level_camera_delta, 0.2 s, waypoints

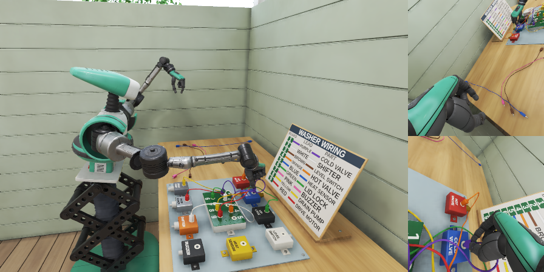R 213 516 890, 20 98 2, 33 -8 94, 0, tips 15 39 124, 17 54 125, 6 44 73, -9 40 66, -21 39 59. L -171 214 1589, 0 100 -1, -93 0 36, 16, tips 15 -25 124, 16 -68 125, 7 -43 74, -10 -40 65, -21 -39 60. Base. Camera 594, 0 32 95, 100 0 0

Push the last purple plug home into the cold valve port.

R501518498499500501500t501508497i501491497m500500497r499500497l500501497 L502500500500501500499t500499500i500500500m500500500r500501499l500500500 B500500500
